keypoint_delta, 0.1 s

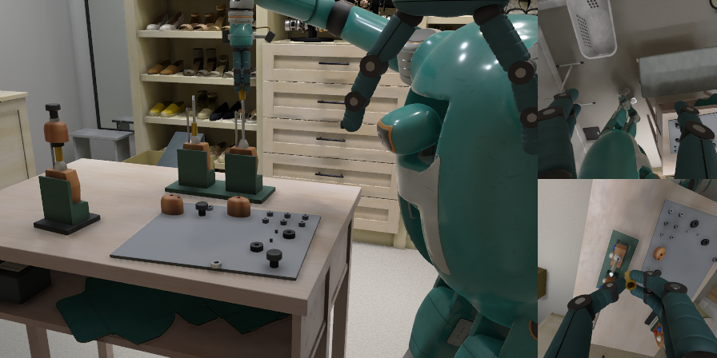R -67 163 1272, 1 100 -1, 6 -1 -100, 3, tips 0 -9 145, 12 11 147, -12 11 146. L 142 85 417, 1 100 0, -87 1 49, 126, tips 0 75 145, 12 -74 147, -12 -74 147. Base. Camera 466, 0 31 95, 100 0 0

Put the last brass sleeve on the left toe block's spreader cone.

R491491523499500496499500505t500510495i500491496m500493497 L500500500 B500500500
